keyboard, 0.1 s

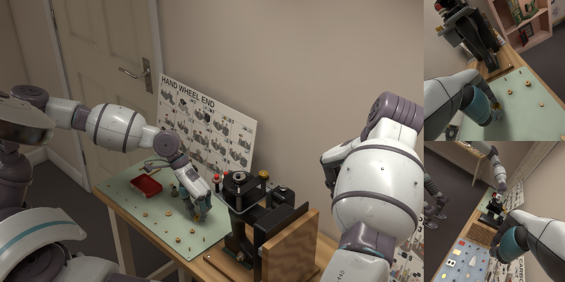R 255 769 895, 9 99 -14, -57 17 81, 0, tips 21 49 152, 25 66 155, 9 55 85. L -96 1156 1300, 3 100 -3, -78 4 62, 6, tips 21 -39 153, 23 -77 155, 9 -54 83. Base. Camera 1948, -2 56 83, 100 4 0

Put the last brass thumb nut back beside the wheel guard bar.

L> a1 r15 s1 x6
